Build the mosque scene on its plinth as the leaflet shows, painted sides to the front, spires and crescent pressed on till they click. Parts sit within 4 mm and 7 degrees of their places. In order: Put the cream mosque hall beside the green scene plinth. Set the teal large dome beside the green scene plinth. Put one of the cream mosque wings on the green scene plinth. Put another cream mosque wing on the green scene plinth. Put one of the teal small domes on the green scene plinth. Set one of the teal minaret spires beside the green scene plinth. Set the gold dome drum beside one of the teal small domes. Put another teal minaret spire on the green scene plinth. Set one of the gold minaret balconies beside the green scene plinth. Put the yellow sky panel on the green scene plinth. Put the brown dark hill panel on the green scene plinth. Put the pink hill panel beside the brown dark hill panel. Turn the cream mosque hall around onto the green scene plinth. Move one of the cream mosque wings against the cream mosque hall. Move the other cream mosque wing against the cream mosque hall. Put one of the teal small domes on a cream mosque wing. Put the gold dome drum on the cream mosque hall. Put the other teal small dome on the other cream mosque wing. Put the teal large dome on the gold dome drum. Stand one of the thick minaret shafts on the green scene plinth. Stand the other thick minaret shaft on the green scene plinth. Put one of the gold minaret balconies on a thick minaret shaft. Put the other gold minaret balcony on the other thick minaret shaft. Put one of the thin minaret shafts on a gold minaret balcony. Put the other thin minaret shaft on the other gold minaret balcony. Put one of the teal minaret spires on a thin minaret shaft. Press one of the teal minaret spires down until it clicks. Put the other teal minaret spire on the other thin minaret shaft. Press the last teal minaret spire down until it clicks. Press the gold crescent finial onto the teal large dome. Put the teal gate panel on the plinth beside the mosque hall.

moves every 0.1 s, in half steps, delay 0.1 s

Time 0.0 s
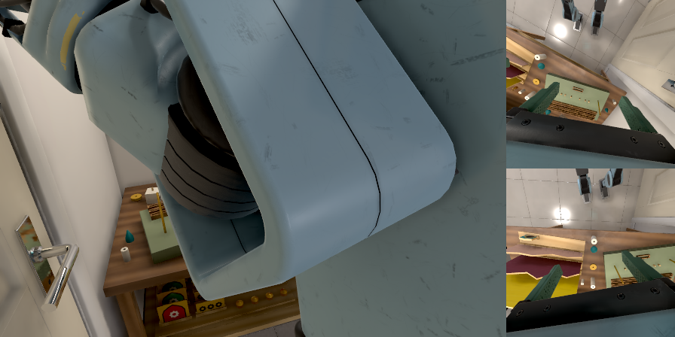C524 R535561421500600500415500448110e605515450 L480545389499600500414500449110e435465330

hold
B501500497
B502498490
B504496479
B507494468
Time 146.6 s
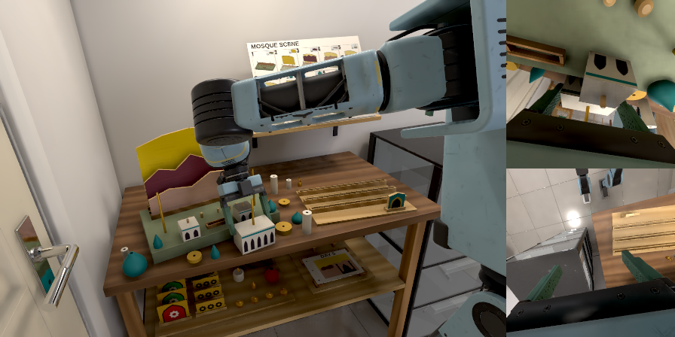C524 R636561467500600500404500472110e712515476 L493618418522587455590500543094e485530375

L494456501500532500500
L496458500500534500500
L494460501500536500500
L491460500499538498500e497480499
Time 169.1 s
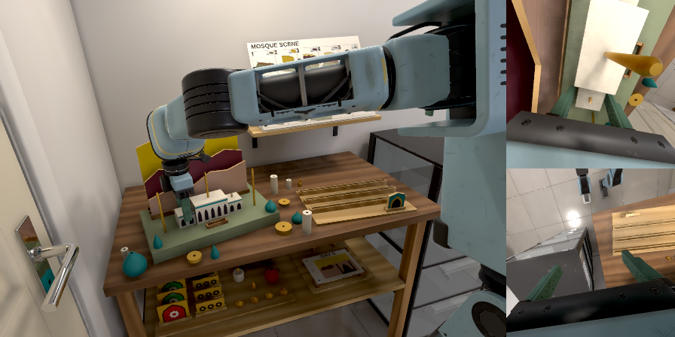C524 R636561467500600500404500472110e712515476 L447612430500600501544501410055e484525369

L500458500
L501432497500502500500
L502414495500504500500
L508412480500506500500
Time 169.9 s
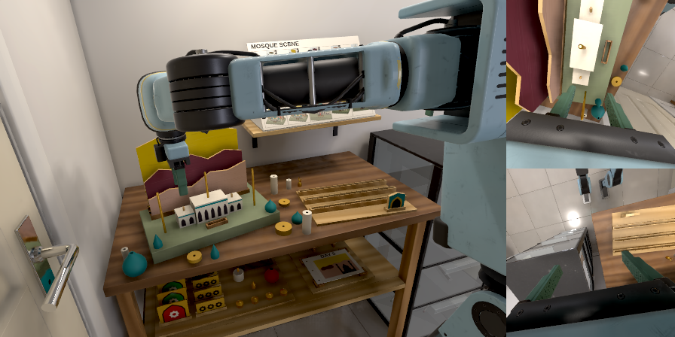C524 R636561467500600500404500472110e712515476 L451588422500600501538501407055e483518352

L596514502500508500500
L600516518499508498500
L599516525499508498500
L595516527499508498500
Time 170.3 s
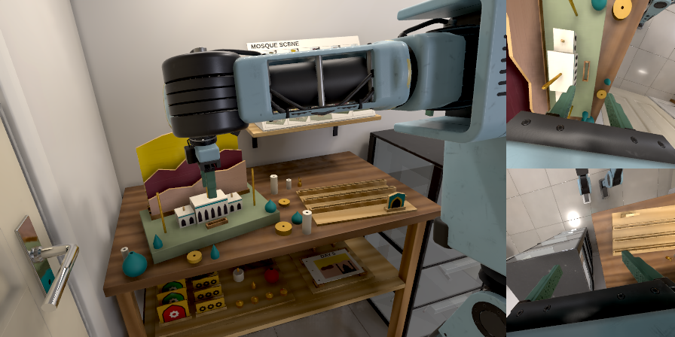C524 R636561467500600500404500472110e712515476 L471591421500600501532501405055e484517346

L596518528499508498500
L594522532500510500500
L591526536500510500500e495508555
L582532540500508500497
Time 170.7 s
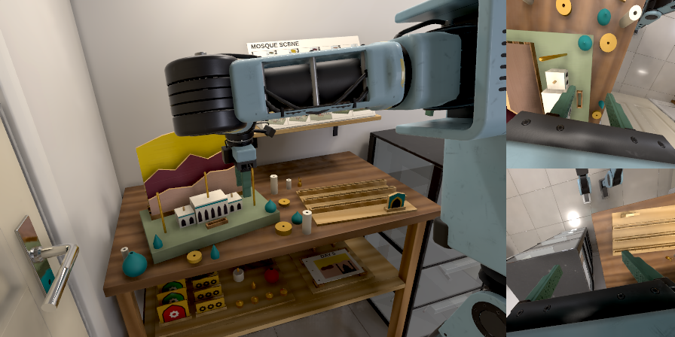C524 R636561467500600500404500472110e712515476 L494595428500600500525501403055e483520355

L565538547500508500500
L546542544499506498500
L522538538500504500500
L505528527500504500500
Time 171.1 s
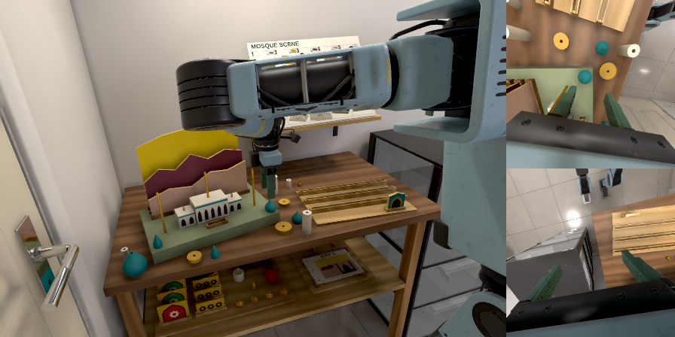C524 R636561467500600500404500472110e712515476 L507604437500600500520500402052e483523369

hold
hold
hold
hold
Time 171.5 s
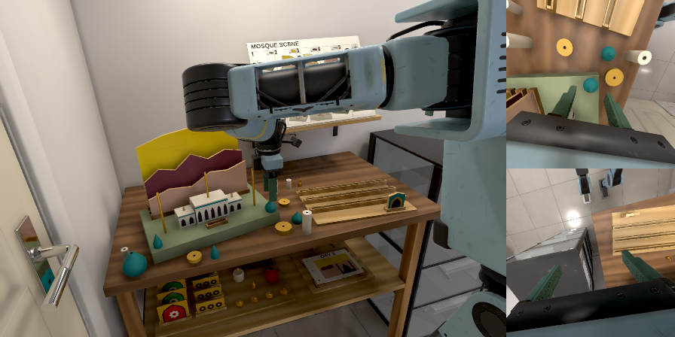C524 R636561467500600500404500472110e712515476 L507606440500600500519500402052e483524371

L500526500
L500550500502498499500
L500552500
L500540500501500502500
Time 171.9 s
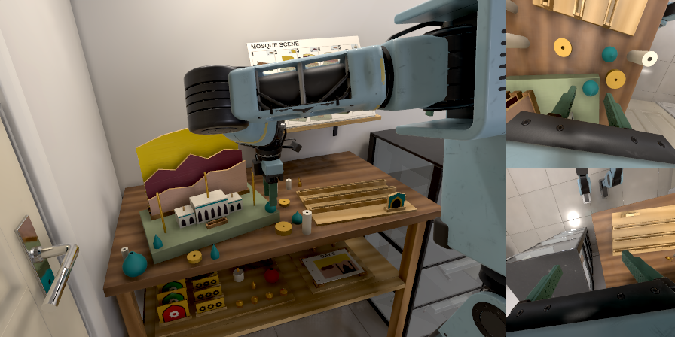C524 R636561467500600500404500472110e712515476 L507611440500600500519500402052e484525372

L500524500
L500512500500500500500
hold
hold
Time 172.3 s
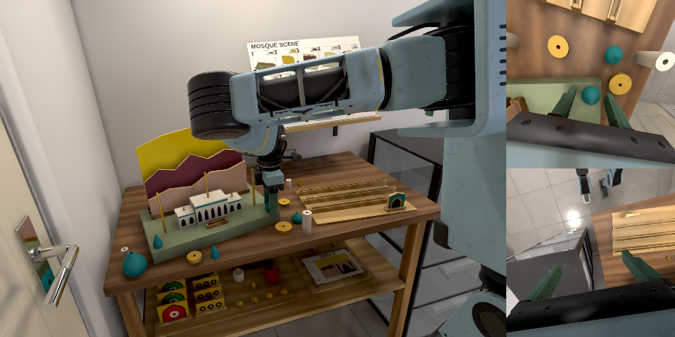C524 R636561467500600500404500472110e712515476 L507618440500600500520500402052e484528374

L500500500500500500460
L500500500500500500460
L500500500500500500460
L500500500500500500462
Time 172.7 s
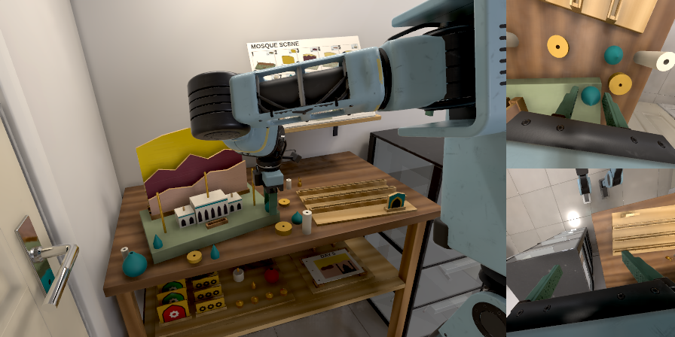C524 R636561467500600500404500472110e712515476 L507618440500600500520500402033e484528374

hold
hold
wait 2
L499474498
L498448496
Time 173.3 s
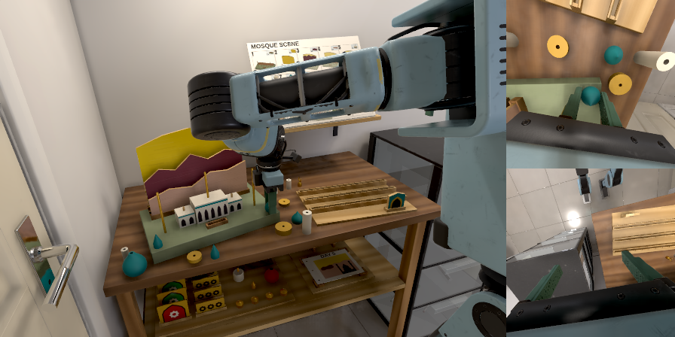C524 R636561467500600500404500472110e712515476 L507616440500600500520501402032e484527373

L489430488
L477430474
L455450465
L435476466
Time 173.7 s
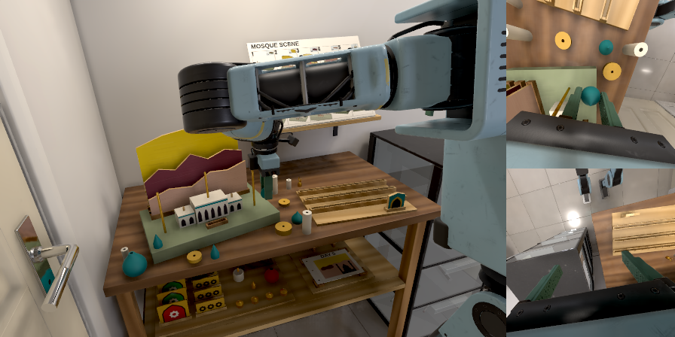C524 R636561467500600500404500472110e712515476 L501602435500600501520501402032e483522363

L425490499
L423492534
L431494554500502500500e501498545
L442498553e502498551
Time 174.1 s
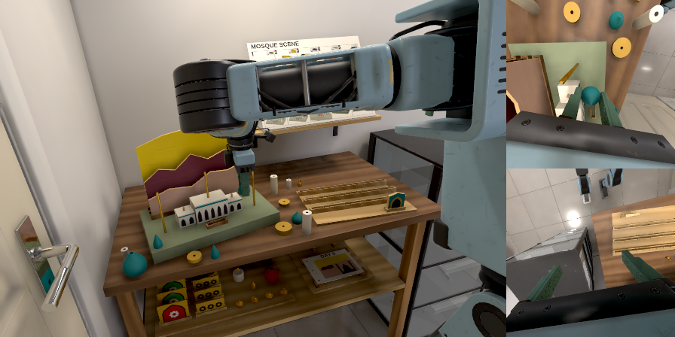C524 R636561467500600500404500472110e712515476 L487600438500600500519500402032e483522362

L460510539
L475522522
L488516511
hold
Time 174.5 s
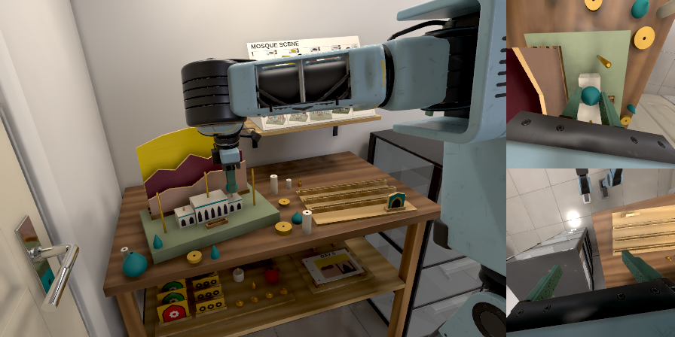C524 R636561467500600500404500472110e712515476 L479603445500600500519500402032e483522372

L500502500
hold
hold
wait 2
L502504499
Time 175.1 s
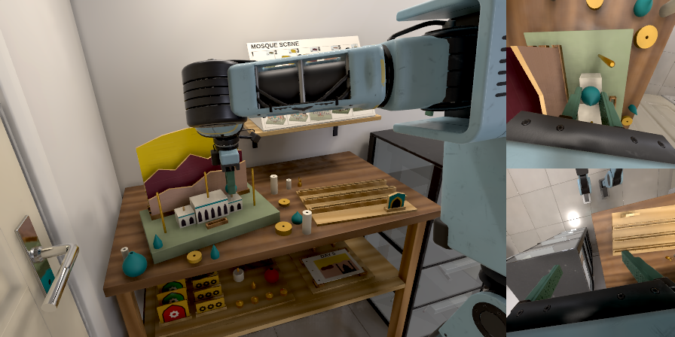C524 R636561467500600500404500472110e712515476 L479603445500600501519501402032e483522372

L502508499
L500508500
L498508501
L500508500
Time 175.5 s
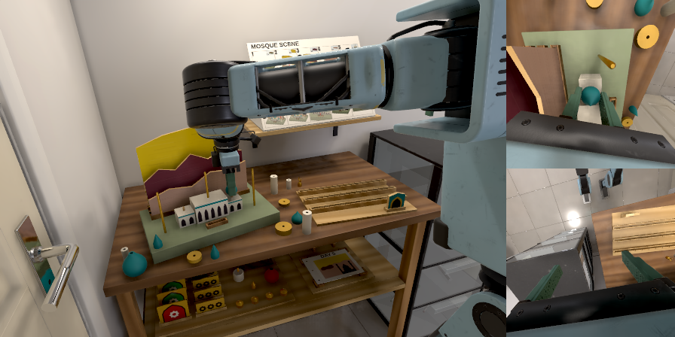C524 R636561467500600500404500472110e712515476 L479605445500600501519501402032e484523372

L500508500
L500508500
L500508500
L499508498
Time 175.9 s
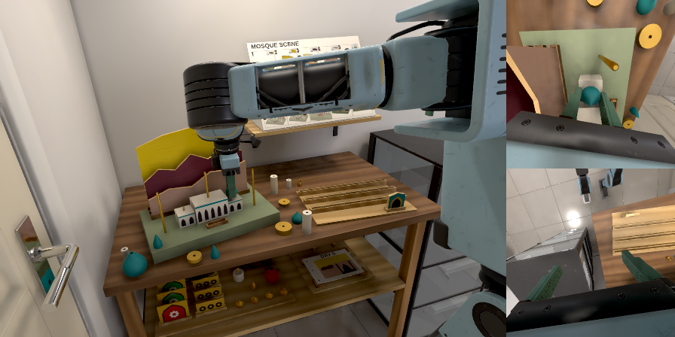C524 R636561467500600500404500472110e712515476 L479607445500600501519501402032e484524372

L499508498
L500508500
hold
L500502500
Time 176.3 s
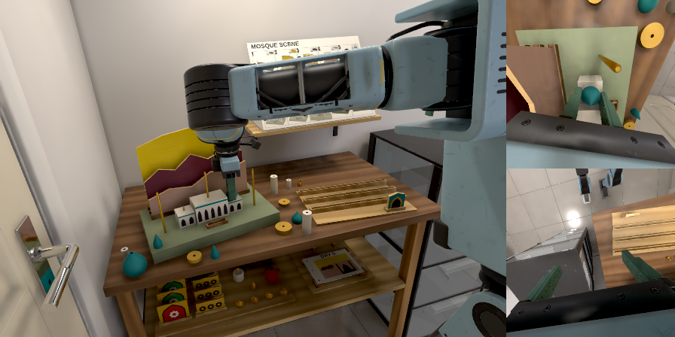C524 R636561467500600500404500472110e712515476 L479608445500600501519501402032e484524373

hold
hold
L500500500500500500513
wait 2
L500500500
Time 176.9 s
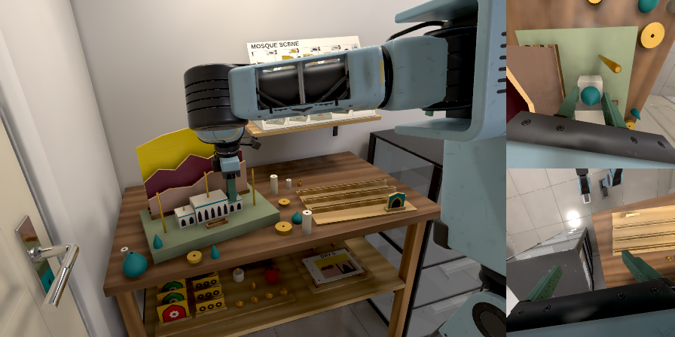C524 R636561467500600500404500472110e712515476 L479608445500600501519501402045e484524373

L500484500
L500454500
L503424501500502500500
L504406498498508501500
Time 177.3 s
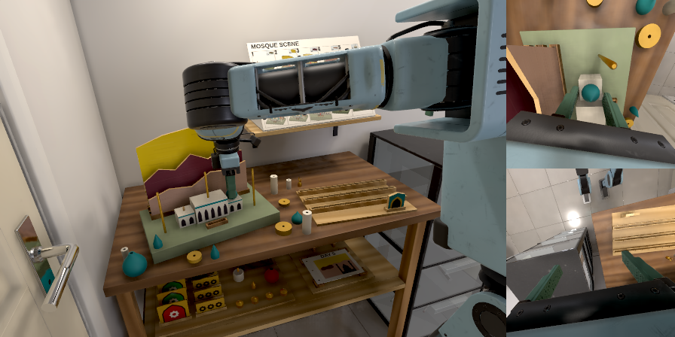C524 R636561467500600500404500472110e712515476 L479601445500600501519501402045e483522370

L519408490498514501500
L550430476499518498500
L577458462499518498500
L590482452500518500500
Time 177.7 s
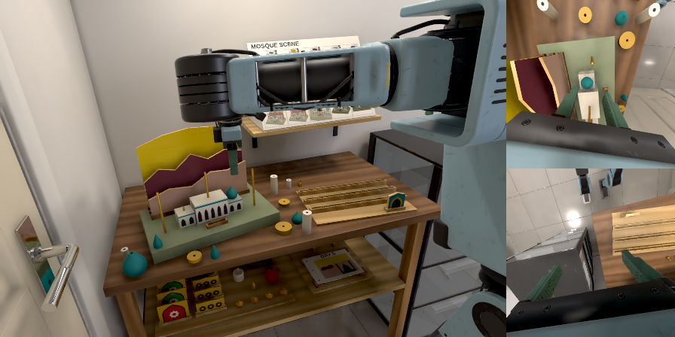C524 R636561467500600500404500472110e712515476 L487584442500600501508501400045e483518363

L596498450500520500500
L600502450499520498500
L589520455497518499500
L569552464497518499500
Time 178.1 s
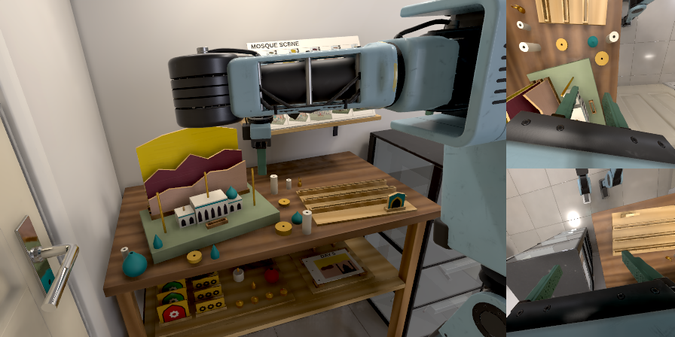C524 R636561467500600500404500472110e712515476 L505583432499600501495501400045e483518358

L544582477499520498500
L519600490499520498500e500516521
L505606497500518500519e501520527
L500602500500518500500e502524529
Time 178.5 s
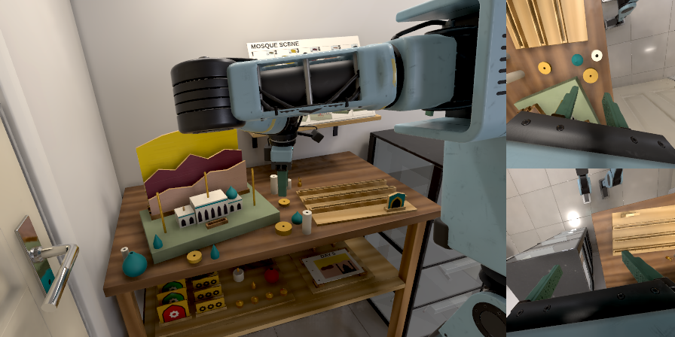C524 R636561467500600500404500472110e712515476 L515599427500600500481500402045e483521360

L501590497500516500500e502520529
L499570498502512499500e503518523
L498542501502508499500
L500518500
